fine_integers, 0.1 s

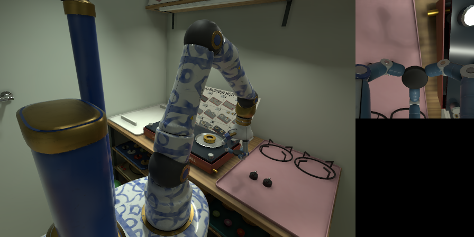R 441 -25 97, 0 -1 -100, 61 79 -1, 35, tips 0 -25 132, 22 13 132, -22 12 132. Base. Camera -220 -291 527, 67 64 -38, 70 -71 4
44061,-2498,9681,10160,29648,-186,3450,0,-2533,13241,2192,1307,13210,-2174,1216,13167,0,0,0

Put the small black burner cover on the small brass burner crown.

45815,2095,11061,10143,29667,-78,1978,0,-1949,12949,1378,774,12738,-1382,773,12757,-3,-3,-1
